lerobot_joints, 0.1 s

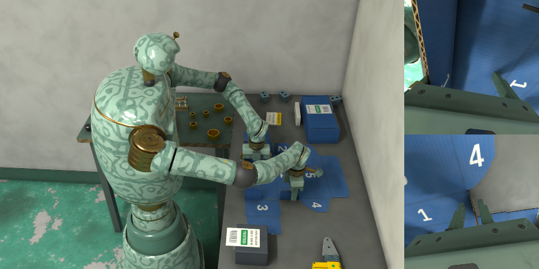R joints 78 9 -90 51 104 -91 75, 579 -88 35, 0 0 -100, -7 -100 0, 30. L joints 73 27 -93 92 96 -84 -3, 450 79 17, -4 -14 -99, 100 -7 -3, 100. Torso joints 322. Base. Camera 260 -1200 1222, -2 79 -61, 100 -2 -5
{"right_j1.pos": 78.4, "right_j2.pos": 8.8, "right_j3.pos": -90.2, "right_j4.pos": 51.4, "right_j5.pos": 103.5, "right_j6.pos": -90.6, "right_j7.pos": 75.0, "right_grip.pos": 27, "left_j1.pos": 72.6, "left_j2.pos": 26.8, "left_j3.pos": -92.7, "left_j4.pos": 91.7, "left_j5.pos": 96.4, "left_j6.pos": -83.8, "left_j7.pos": -3.3, "left_grip.pos": 91, "t1.pos": 322.1, "forward.pos": 0.0, "left.pos": 0.0, "turn_left.pos": 0.0}

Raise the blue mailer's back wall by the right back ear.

{"right_j1.pos": 78.5, "right_j2.pos": 7.9, "right_j3.pos": -90.1, "right_j4.pos": 49.6, "right_j5.pos": 104.0, "right_j6.pos": -91.2, "right_j7.pos": 74.1, "right_grip.pos": 23, "left_j1.pos": 71.5, "left_j2.pos": 25.3, "left_j3.pos": -92.8, "left_j4.pos": 87.1, "left_j5.pos": 100.2, "left_j6.pos": -84.3, "left_j7.pos": -7.1, "left_grip.pos": 91, "t1.pos": 321.1, "forward.pos": -0.1, "left.pos": 0.0, "turn_left.pos": 0.0}
